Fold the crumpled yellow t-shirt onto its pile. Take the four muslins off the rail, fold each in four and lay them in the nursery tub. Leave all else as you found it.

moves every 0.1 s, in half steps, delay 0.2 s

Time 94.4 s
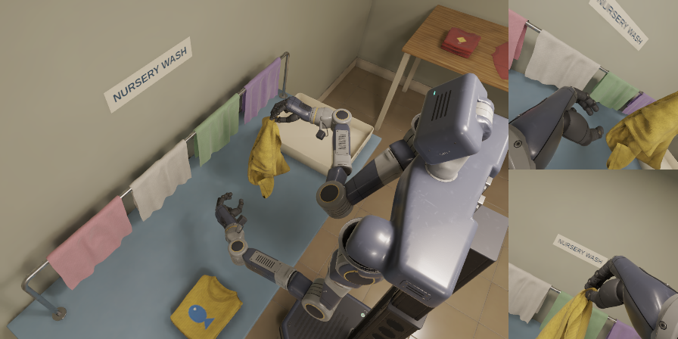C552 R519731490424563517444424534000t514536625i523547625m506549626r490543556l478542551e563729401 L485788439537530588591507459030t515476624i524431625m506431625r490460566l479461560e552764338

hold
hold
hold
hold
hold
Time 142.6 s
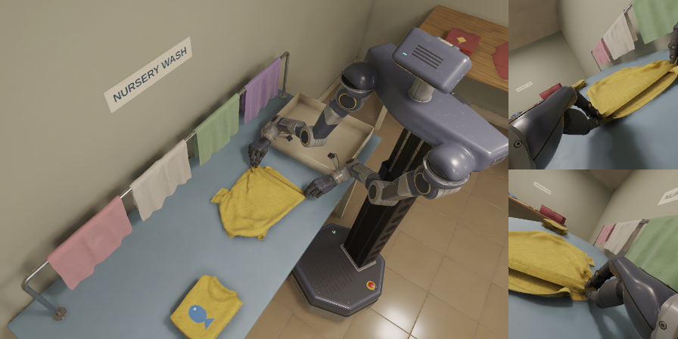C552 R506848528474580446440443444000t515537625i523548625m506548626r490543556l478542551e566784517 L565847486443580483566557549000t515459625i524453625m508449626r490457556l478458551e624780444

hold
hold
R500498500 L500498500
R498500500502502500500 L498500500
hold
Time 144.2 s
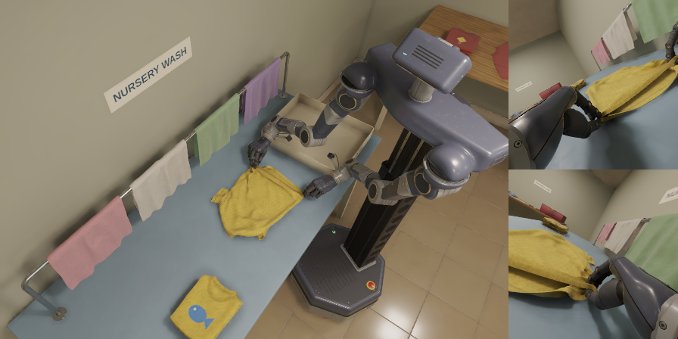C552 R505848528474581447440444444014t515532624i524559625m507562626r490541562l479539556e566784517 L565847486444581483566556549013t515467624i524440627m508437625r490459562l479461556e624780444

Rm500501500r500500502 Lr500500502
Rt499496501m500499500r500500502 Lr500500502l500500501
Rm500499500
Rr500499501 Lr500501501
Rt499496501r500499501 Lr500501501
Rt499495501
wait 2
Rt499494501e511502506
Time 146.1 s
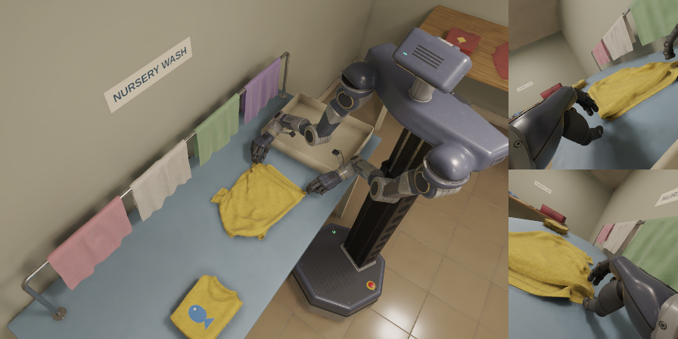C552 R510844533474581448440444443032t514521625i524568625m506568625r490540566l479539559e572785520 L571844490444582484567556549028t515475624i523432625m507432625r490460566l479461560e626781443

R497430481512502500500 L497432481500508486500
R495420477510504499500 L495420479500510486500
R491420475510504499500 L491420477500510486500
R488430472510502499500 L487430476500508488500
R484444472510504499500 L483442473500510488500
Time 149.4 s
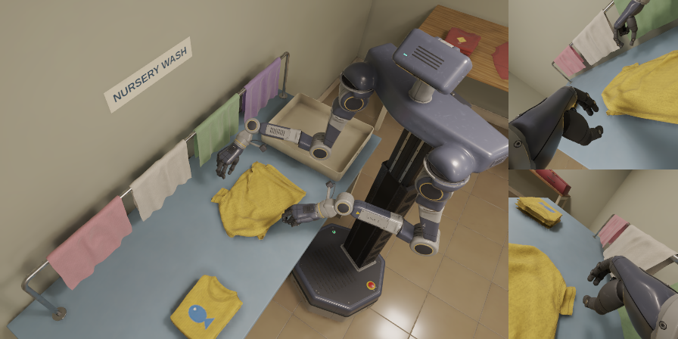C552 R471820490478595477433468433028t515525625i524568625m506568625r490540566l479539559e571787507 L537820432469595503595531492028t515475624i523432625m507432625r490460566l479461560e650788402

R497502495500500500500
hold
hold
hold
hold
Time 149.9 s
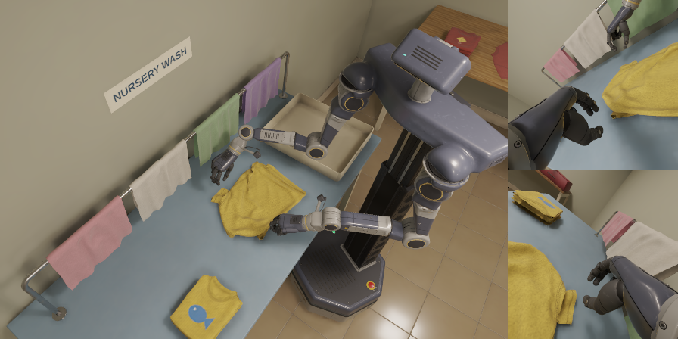C552 R468823486478595478433469432028t515525625i524568625m506568625r490540566l479539559e570786506 L530823427469595505594531483028t515475624i523432625m507432625r490460566l479461560e647789406

R500500500
L502500502
R502498500
hold
hold
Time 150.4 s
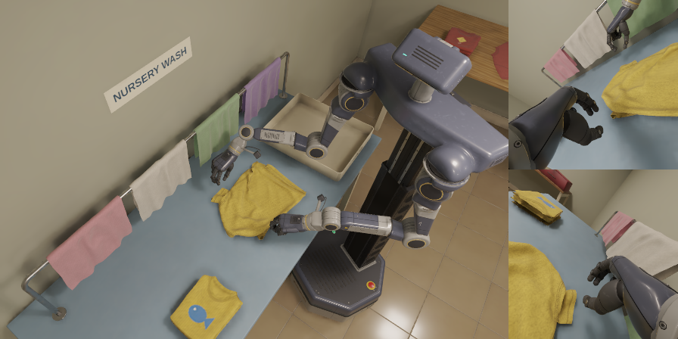C552 R467823486478595478433469433028t515525625i524568625m506568625r490540566l479539559e570786506 L530823427470595505594531483028t515475624i523432625m507432625r490460566l479461560e646789406

R488522488507500495500t500493499i500507500m500507500
R475546478512498489500
R471552476514496486500t500495500m500506500
R477548479514496486500
R484540486514498490500
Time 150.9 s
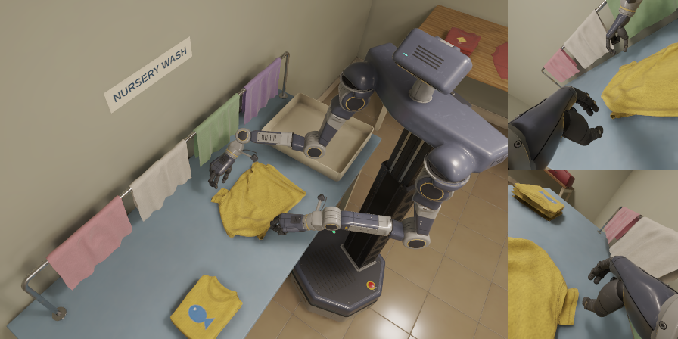C552 R464830484484597483432477430039t515519624i524574625m506574625r490540566l479539559e562784506 L530823428470595505594531483028t515475624i523432625m507432625r490460566l479461560e646789406

R493536493511498491500
R499534496507498495500
R502532498
R502528498
R502526500
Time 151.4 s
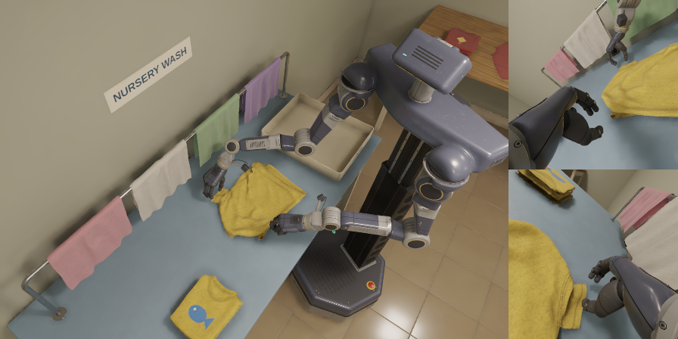C552 R461842481493600492432490427041t515519625i524575625m506575625r490540566l479539559e555781506 L530823428470595505594531483028t515475624i523432625m507432625r490460566l479461560e646789406

R502524500
R502518500
R504508501
hold
hold
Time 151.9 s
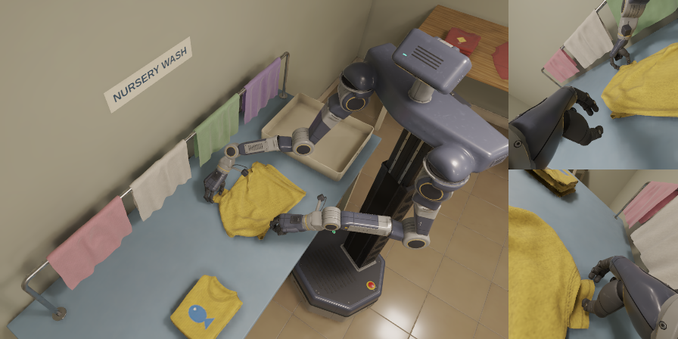C552 R461849481493599492432490427041t515519625i524575625m506575625r490540566l479539559e554780505 L530823428470595505594531483028t515475624i523432625m507432625r490460566l479461560e646789406

R502500500
Rt500506500i500496500m500496500
Rt500507500m500495500
Ri500496500m500495500
R502498498t500505500i500496500m500495500
Rt500505500i500496500m500495500
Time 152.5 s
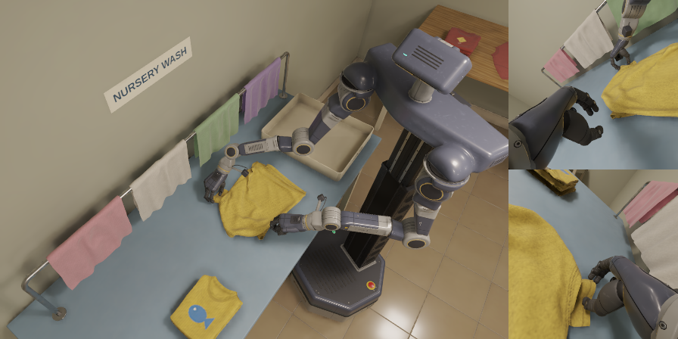C552 R461849481493599493432490427032t515524625i524571625m506571625r490540566l479539559e554780505 L530823428470595505594531483028t515475624i523432625m507432625r490460566l479461560e646789406

Rt500505500i500496500m500495500
Rt500505500i500496500m500495500
Rt500505500i500496500m500495500
Rt500505500i500496500m500495500
Rt500505500i500495500m500495500
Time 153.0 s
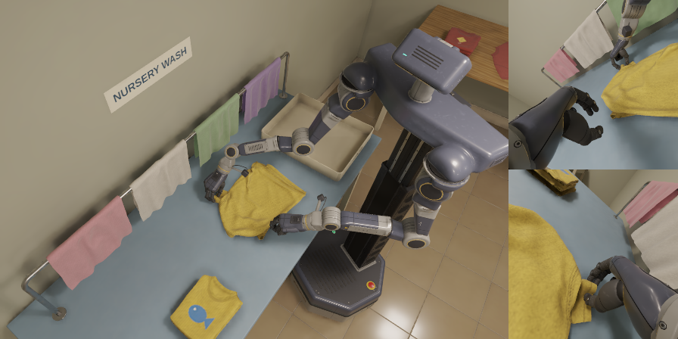C552 R461849481493599492432490427018t515531625i524565625m506564625r490540566l479539559e554780505 L530823428470595505594531483028t515475624i523432625m507432625r490460566l479461560e646789406

Rt500505500i500495500m500495500
Rt500506500i500495500m500494500
Rt500506500i500495500m500494500
Rt499506499i500495500m500494499
Rt499508499i500494500m500493499
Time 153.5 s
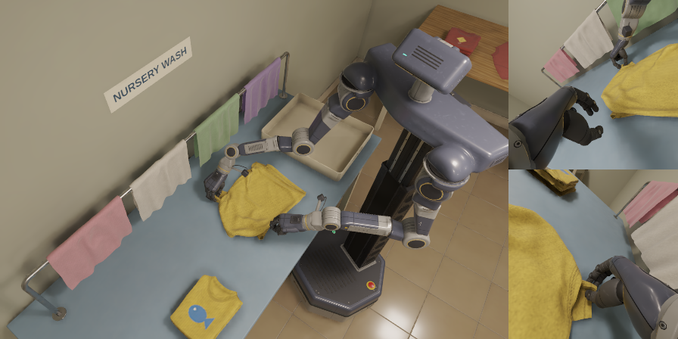C552 R461849481493599492432490427004t516538625i524558625m506556626r490540566l479539559e554780505 L530823428470595505594531483028t515475624i523432625m507432625r490460566l479461560e646789406

Rt500505499i499493500m500493499
Rt500504499i499492499m500497499
Rt500506498m500496498
Rt500514496i498494498m499493497r500500499
Rt501521493i497493497m499489495r500500497l500500497
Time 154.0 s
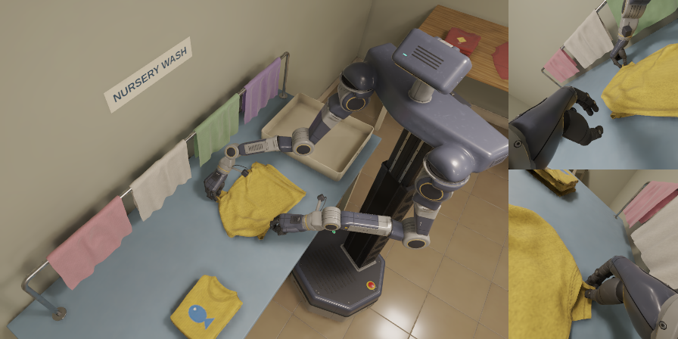C552 R461849481493599492432490427002t515536626i525552626m507553627r490540566l479539559e554780505 L530823428470595505594531483028t515475624i523432625m507432625r490460566l479461560e646789406

Rt502526491i497491496m498487494l501500497
Ri498491496r500500497
Rr500500497l501501498
Rl501500498
Rr500500497l500500498
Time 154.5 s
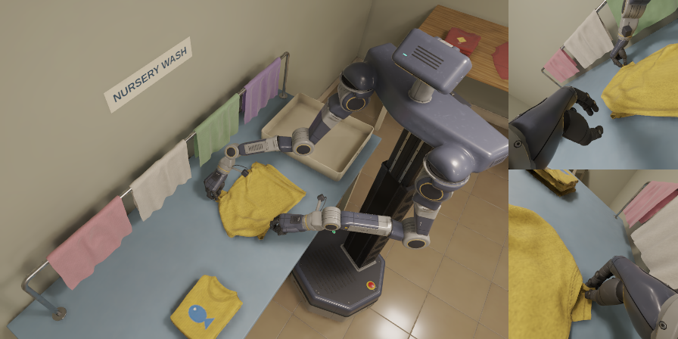C552 R461849481493599492432490427000t515536626i524550625m505551627r490540562l479539556e554780505 L530823428470595505594531483028t515475624i523432625m507432625r490460566l479461560e646789406

R500496500500502500500l500500498
R491486495497506504500r500501497l500500498
R479476491493512507500l500501498
R473472488493514509500
R473474488492514511500r499501499l500501499
R473482488492516511500l500501499
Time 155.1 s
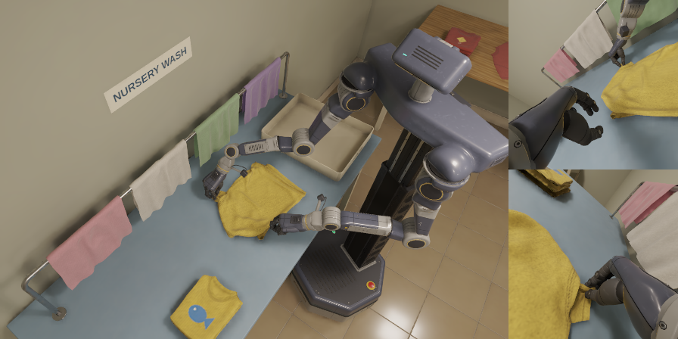C552 R457846480489599490428485432000t514536626i524550625m505551627r491541558l479540552e554780504 L530823428470595505594531483028t515475624i523432625m507432625r490460566l479461560e646789406

R473488488493516509500r500501499
R471492488493514509500r500501499l500501499
R469498490492514511500r500501499
R469500488492516511500r500501499
R469502488494516511500
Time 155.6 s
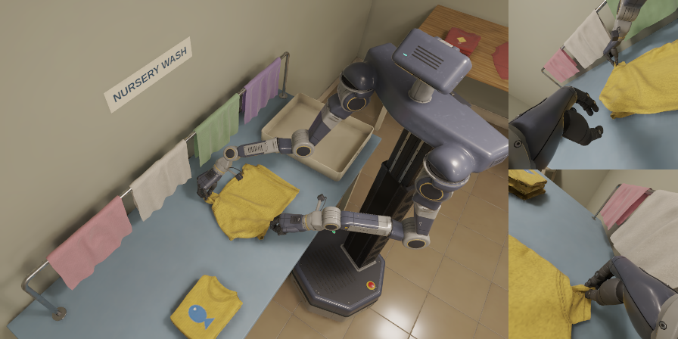C552 R448842477479597485421474444000t514536626i524550625m505551627r490542556l478542551e552779502 L530823428470595505594531483028t515475624i523432625m507432625r490460566l479461560e646789406

R467502489494516513500t503526491
R469504490494514511500
R483502494497508506500
hold
hold
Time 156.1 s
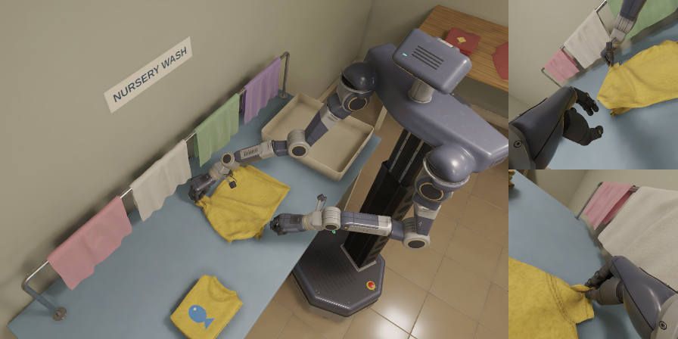C552 R439844474467593483417463457000t514537626i524550625m505551627r490543556l478542551e546775499 L530823428470595505594531483028t515475624i523432625m507432625r490460566l479461560e646789406

hold
hold
hold
R504496499
hold
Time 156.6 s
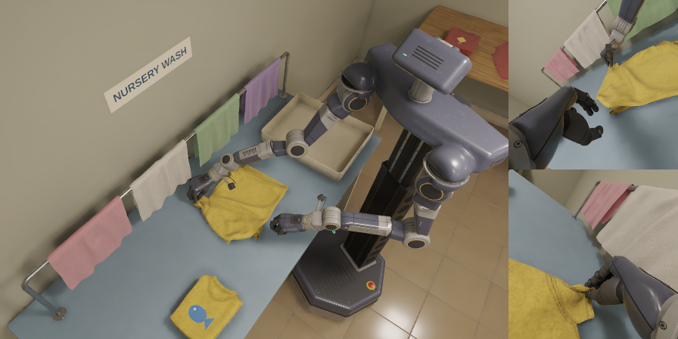C552 R439844473467593483417463458000t514537626i524550625m505551627r490543556l478542551e546775499 L530823428470595505594531483028t515475624i523432625m507432625r490460566l479461560e647789406

hold
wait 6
L500500500502498500500t500501500i500499500m500499500
L490506501506488499500t500505500i500495500m500495500
L478512501511476495500
L473516502513472494500
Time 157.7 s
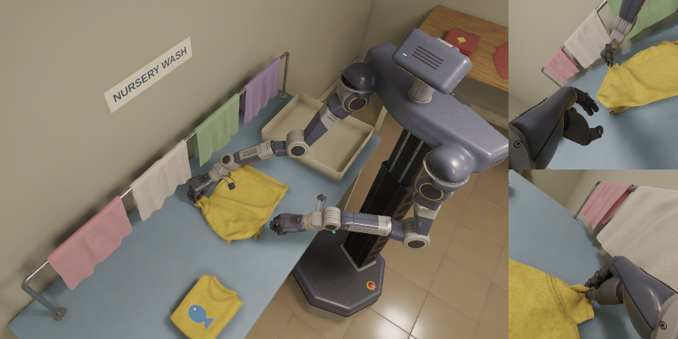C552 R439843473467593483417463458000t514537626i524550625m505551627r490543556l478542551e547775499 L530824428470595506594531486029t515475624i523431625m507431625r490460566l479461560e646789407

L473516502513472494500
L476516501513472494500
L480518501513472494500
L482520501513470494500
L479520503513470496500
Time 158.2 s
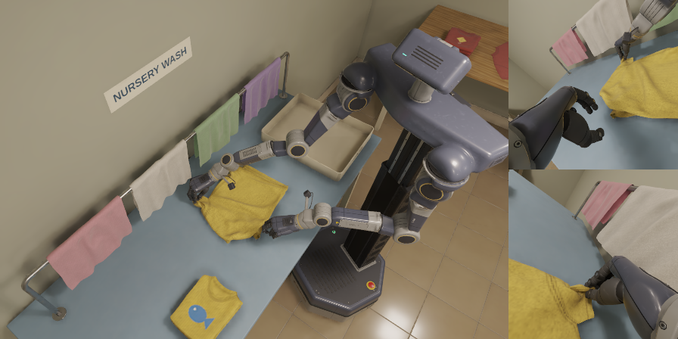C552 R439843473467593483417463458000t514537626i524550625m505551627r490543556l478542551e547775499 L522828428473596510596525514037t515479624i523427625m507427625r490460566l479461560e637789413

L481520503515472496500
L483520504515472494500e473496533
L486522502513472494500
L487522506513472494500
L487522504513472494500
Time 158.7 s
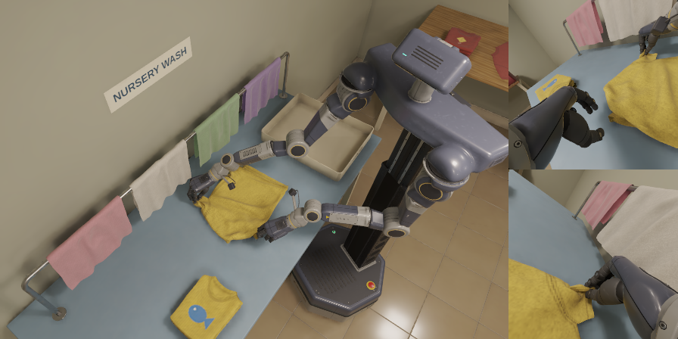C552 R439843473467593483417463458000t514537626i524550625m505551627r490543556l478542551e547775499 L516834429475595516589516543037t515479624i523427625m507427625r490460566l479461560e630788420

L489524507513474496500
L491526505506484497500
L493526505502494498500
L493526505
L493528505
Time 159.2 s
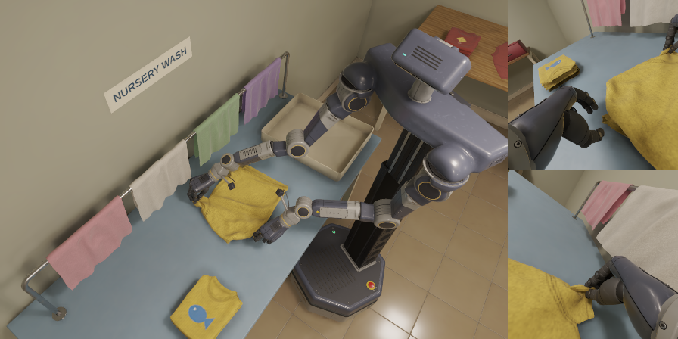C552 R439844473467593483417463458000t514537626i524550625m505551627r490543556l478542551e547775499 L513842431476595520578507562037t515479624i523427625m507427625r490460566l479461560e624787426

L493528505
L495526505
L497516504
hold
hold
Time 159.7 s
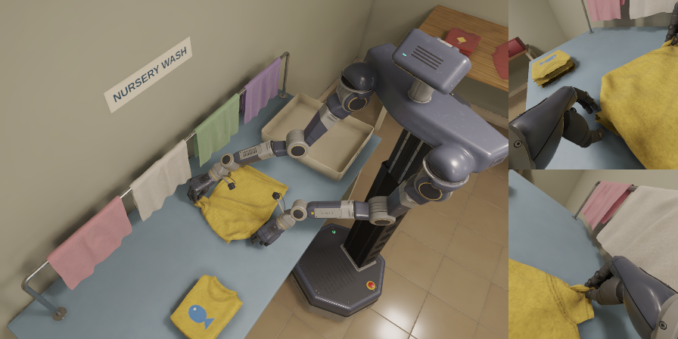C552 R439844473467593483417463458000t514537626i524550625m505551627r490543556l478542551e547775499 L510850433476595521578506562037t515479624i523427625m507427625r490460566l479461560e620785427

hold
hold
L505498497
hold
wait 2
L500498500t500494500i500505500m500505500
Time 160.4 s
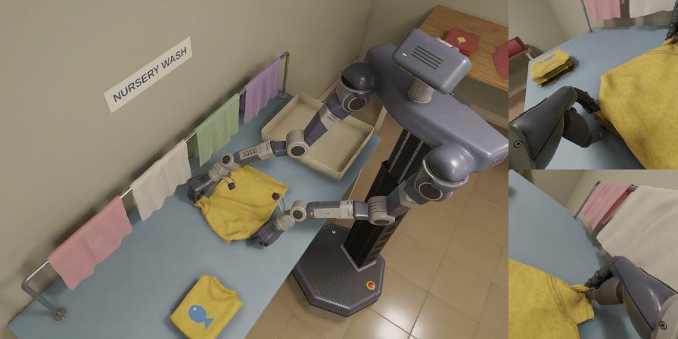C552 R439843473467593483417463458000t514537626i524550625m505551627r490543556l478542551e547775499 L510850433476595521578506562038t515479624i523427625m507427625r490460566l479461560e620786427

L498498502
L498498502t500494500i500505500m500505500
L498500502t500495500i500505500m500505500
L500500502t500496500i500505500m500505500
Lt500496500i500505500m500505500
Lt500496500i500505500m500505500
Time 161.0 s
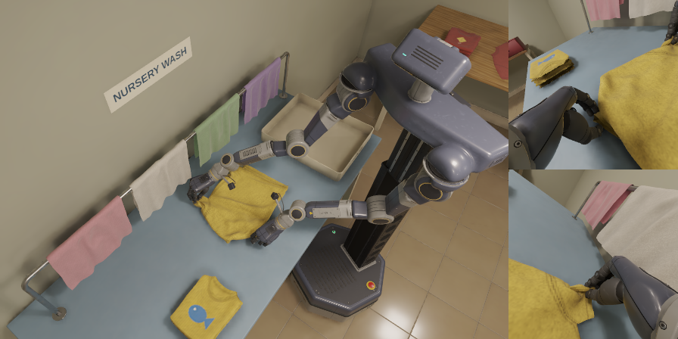C552 R439843473467593483417463458000t514537626i524550625m505551627r490543556l478542551e547775499 L509850433476595521578506562021t515471624i523435625m507435625r490460566l479461560e619785428

Lt500496500i500505500m500505500
Lt500496500i500505500m500505500
Lt500495500i500505500m500505500
Lt500495500i500505500m500505500
Lt500495500i500506500m500505500
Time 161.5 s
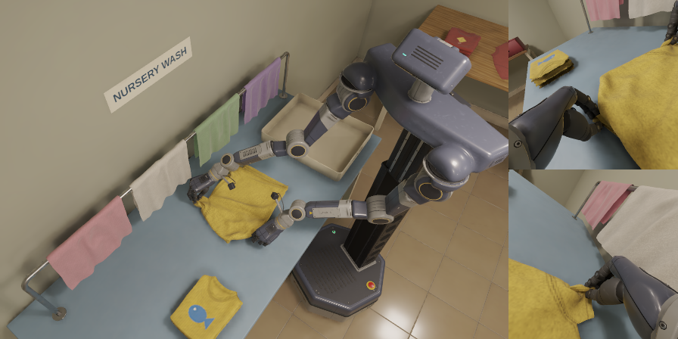C552 R439843473467593483417463458000t514537626i524550625m505551627r490543556l478542551e547775499 L509850433476595520578507562007t515465625i523443626m507443625r490460566l479461560e619785428

Lt500495500i500506500m500505500
Lt500494500i500507499m500505500
Lt500492499i500507498m499506500
Lt500494498i499505498m499502499
Lt501488496i498507497m499505497r500500499l500500499
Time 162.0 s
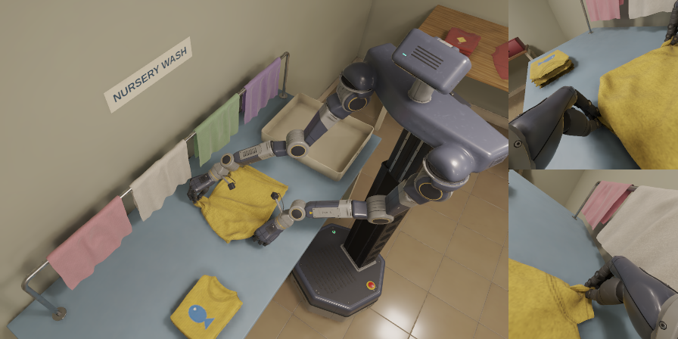C552 R439843473467593483417463458000t514537626i524550625m505551627r490543556l478542551e547775499 L509849433476595520578507562000t515462626i525448626m507448626r490460566l479461560e619785428

Lt502481493i497510496m499508495r500500497l501500497
Lt502478492i496512496m499510495
Lr500500497l501499497
Lr500500497
Lt503479492l500500498
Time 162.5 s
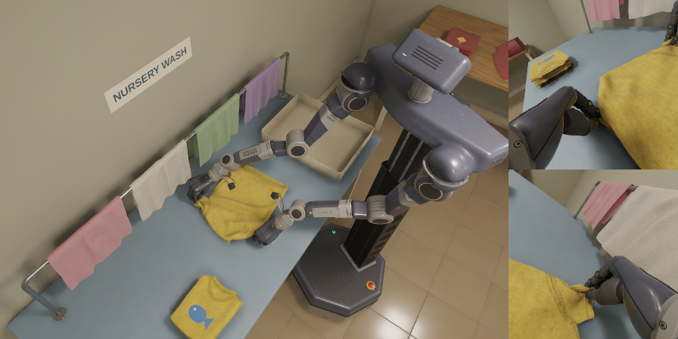C552 R439843473467593483417463458000t514537626i524550625m505551627r490543556l478542551e547775499 L509849433476595520578507562000t514460625i525450626m506449625r490460563l479461557e619785428

Lr500500497l500500498
R502494498 L508492489500500502500l500500498
R503490496 L513482476501500504500r500499497l500499498
R503488494 L517476468501502506500t503483494i497509497m500507497l500499498
R503488492 L519476468501502506500t502488496i498506498m500505498r500499498l500499498
R501488492 L519478468501500506500t502489496m500504498r500499499
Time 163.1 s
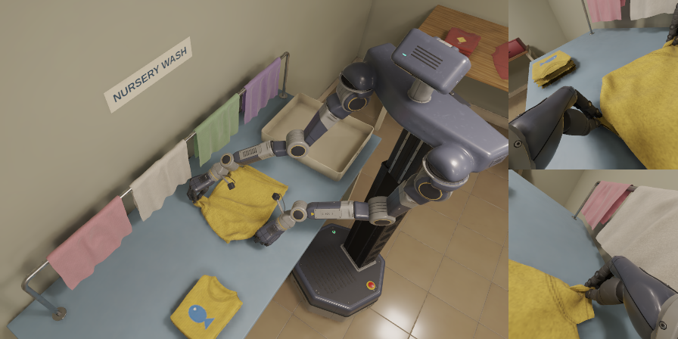C552 R438843473467593483417463458000t514537626i524550625m505551627r490543556l478542551e548776498 L511847430474594521578508562000t514460625i525450626m506450625r490459558l479459553e623787425

R501488494 L519480468501500506500t502488496
R503488494 L519482468501500506500r499498499
R503492494 L521484467501500506500m500504498
R503492492 L523488467501502506500
R503492492 L525490467503502506500
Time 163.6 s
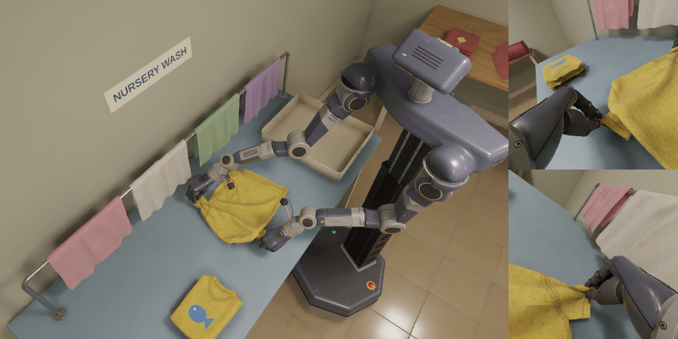C552 R438840471467593483417463457000t514537626i524550625m505551627r490543556l478542551e548776498 L515842421469592522578512562000t514461625i525451625m506450625r490458556l478459551e631789418

R505492491500498500500 L525490467503502506500
R505494491 L525492467503502508500
R508494489500498502500 L525492467505502509500
R508494489500498502500 L527492467505504509500
R508494489500496500500 L529494466503504508500
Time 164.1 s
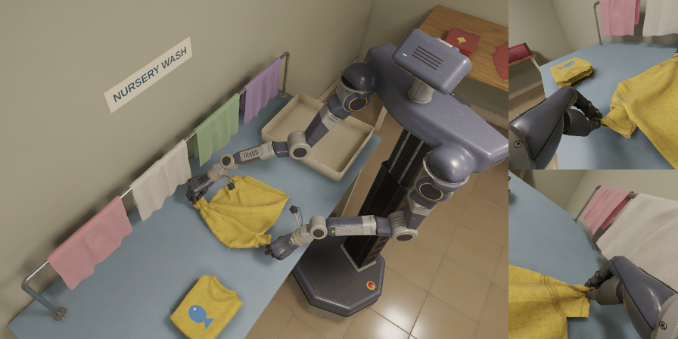C552 R439839469467593483418463457000t514537626i524550625m505551627r490543556l478542551e549777498 L521839412463590525578516560000t514461625i525451625m506450625r490457556l478459551e640789411

R508496487 L529498468503502508500
R507496491 L521498477
L509498491502500502500
L502498500
hold
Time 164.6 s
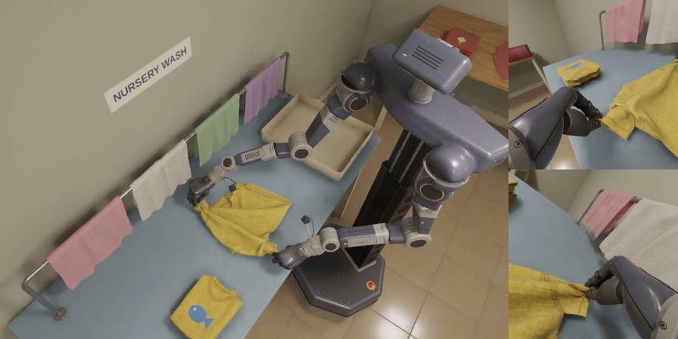C552 R440838466467593482419463455000t514537626i524550626m505551627r490543556l478542551e550777497 L527838405458586528578519559000t514461625i525451625m506450625r490457556l478459551e647789407

hold
hold
hold
L504500503
L503500505
hold
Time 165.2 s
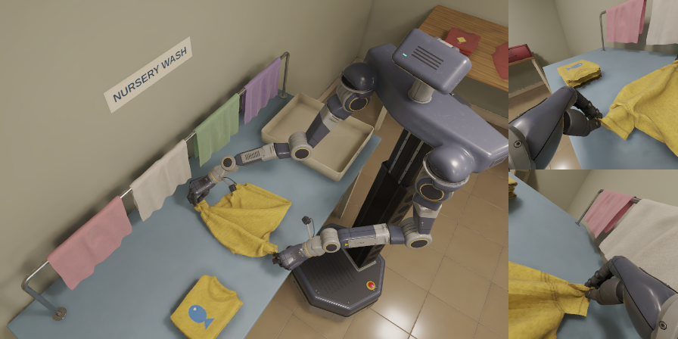C552 R440838466467593482419463455000t514537626i524550626m505551627r490543556l478542551e550777497 L527838405458586528578519559000t514461625i525451625m506450625r490457556l478459551e647789407

hold
hold
hold
R503470506494494499500 L514472498495502503500
R502444512490488497500 L527446496493502505500
R506434517488488496500 L533436498491500507500
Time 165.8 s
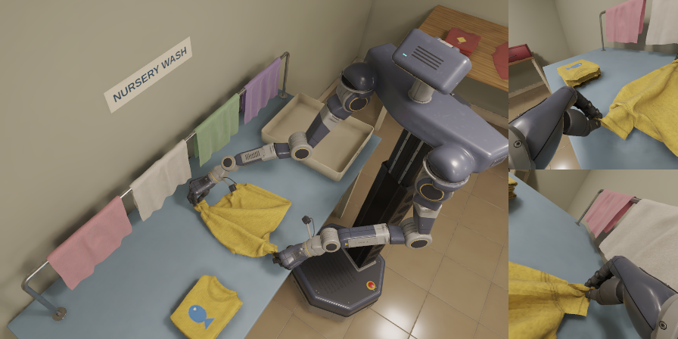C552 R440836467468593480419462454000t514537626i524550626m505551627r490543556l478542551e550778498 L528836405457586527579520558000t514461625i525451625m506450625r490457556l478459551e649788405

R508436517488488496500 L530438502491500509500t502487496m499505498e534488470
R510440517489488494500i497491496 L525440506491500509500
R509440519489490494500 L523442511491502507500m500504498
R511442520492492499500 L518442515495500505500
R513442520496494501500e508504517 L517442521497498504500
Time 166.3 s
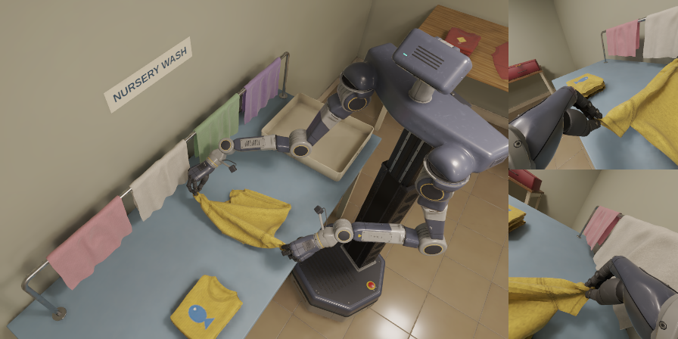C552 R442819471475591467423460450000t514537626i524550625m505551627r490543556l478542551e550778502 L535819406452585520577531556000t514461625i525451625m506450626r490457556l478459551e658785398

R519442523496496501500 L519444525497498504500
R521442525495496503500 L520444527
R522442527 L522444527499498504500
R522444529498498502500 L524446530497498504500
R522444531497496504500 L524446532497498504500
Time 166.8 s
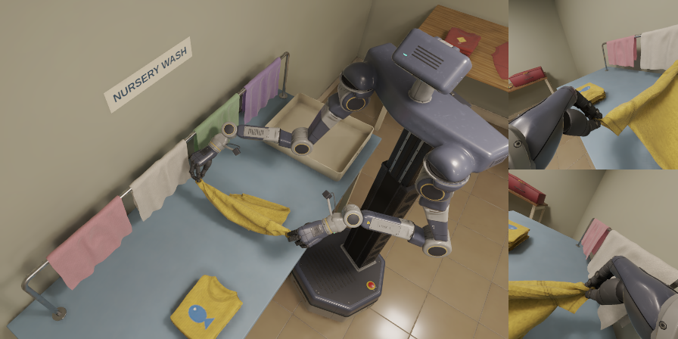C552 R446803478474589463426457448000t514537626i524550625m505551627r490543556l478542551e553780506 L540803412448584518575535557000t514461625i525451625m507450626r490457556l478459551e661784397

R524444532497496504500 L526446534
R526446534498496502500 L526446534499500504500
R526448534498496502500 L525448536497498504500e485502490
R526446534498496502500 L527448536497498504500e481506493
R526448534498496502500 L528448534e480508501
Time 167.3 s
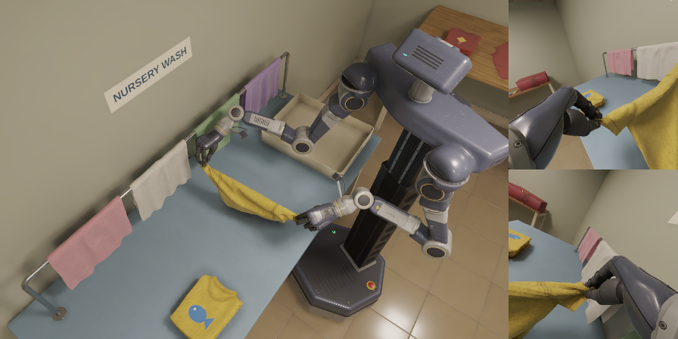C552 R453788487473588460429454447000t514537626i524550625m505551627r490543556l478542551e554780508 L546788421445582515573538557000t514461625i525451625m507450625r490457556l478459551e660784395

R526448534497496504500 L526450532499498504500
R526448534497496504500 L526452534497498504500
R528450534498496502500 L527452536497498504500
R527450536496496501500 L527452536499498504500
R527452536 L527452536499498504500
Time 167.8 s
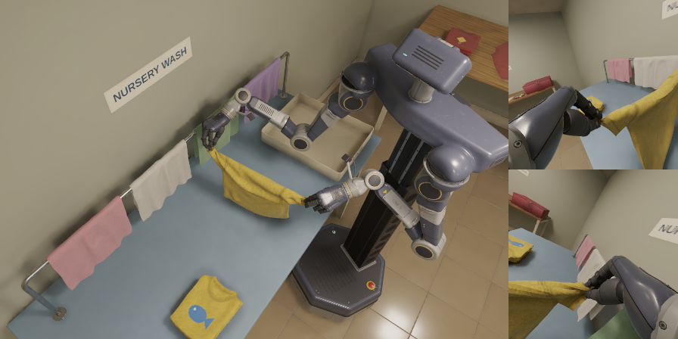C552 R459774496472586458432451446000t514537626i524550625m505551627r490543556l478542551e553779512 L553774431442580512570542558000t514461625i525451625m507450625r490457556l478459551e653786396

R527452536497496504500 L529452536497498504500
R527452536497496504500 L529454538
R529452538498496502500 L529456538497498504500t502486496i497506498m499505498
R531454539496496501500 L531456539t502487496i498505498m499504498
R531454539 L533456541497498504500i498506498m499505498
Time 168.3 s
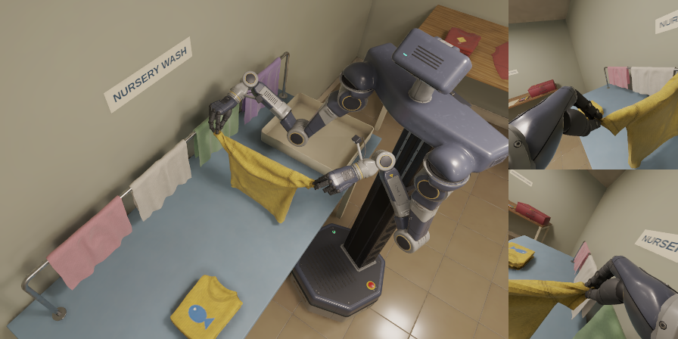C552 R466761507471584454435448445000t514537626i524550625m505551627r490543556l478542551e550777517 L560761441439578510567545558000t514461625i525451625m507450626r490457556l478459551e640789405

R531454539497496504500 L531456541t502485495i498507497m499506497
R529458536497496504500 L529460536499500504500t502483495i497508497
R519474523 L519476521500500502500t502485495i497507497m500506497
L509492505t502488497i497506498m500505498
hold
